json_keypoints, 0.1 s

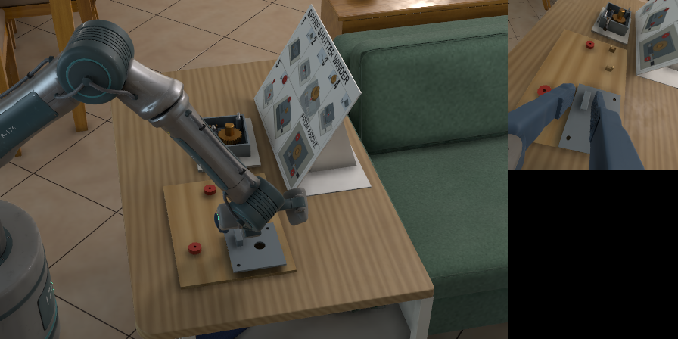R 577 37 86, -4 67 -74, 100 6 0, 31. Base. Camera 442 -1268 1239, 10 78 -61, 99 -13 -2
{"arm": {"points": [581.0, -42.9, 175.6, 551.3, 35.7, 86.2, 602.2, 38.6, 86.4]}, "base": [0.0, 0.0, 0.000]}

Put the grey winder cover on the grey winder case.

{"arm": {"points": [580.8, -42.5, 171.4, 551.2, 36.1, 82.0, 602.1, 39.0, 82.2]}}
